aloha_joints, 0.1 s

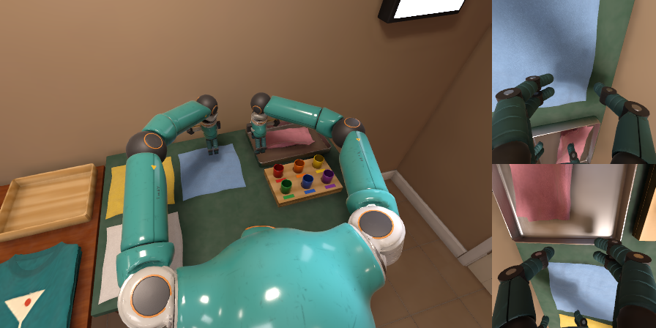R joints 99 46 -73 73 83 -82 -132, 628 -141 929, 19 0 -98, -98 -1 -19, 60, tips 0 -39 145, 12 38 146, -12 38 147. L joints 121 27 -110 53 -66 64 46, 662 42 944, 24 1 -97, 97 0 24, 60, tips 0 39 146, 12 -38 146, -12 -38 146. Torso joints 449. Base. Camera -116 93 1685, 64 -16 -75, -26 -97 -1
[2.107, 0.479, -1.926, 0.929, -1.157, 1.116, 0.800, 0.48, 0.000, 0.039, 0.146, 0.012, -0.038, 0.146, -0.012, -0.038, 0.146, 1.725, 0.799, -1.267, 1.272, 1.446, -1.433, -2.301, 0.47, 0.000, -0.039, 0.145, 0.012, 0.038, 0.146, -0.012, 0.038, 0.147, 0.449, 0.000, 0.000, 0.000]

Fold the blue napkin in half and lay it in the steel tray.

[2.105, 0.474, -1.925, 0.921, -1.156, 1.119, 0.797, 0.47, 0.000, 0.040, 0.146, 0.012, -0.039, 0.146, -0.012, -0.038, 0.146, 1.724, 0.798, -1.267, 1.268, 1.446, -1.432, -2.305, 0.47, 0.000, -0.039, 0.146, 0.012, 0.038, 0.147, -0.012, 0.038, 0.146, 0.449, 0.001, 0.025, 0.001]
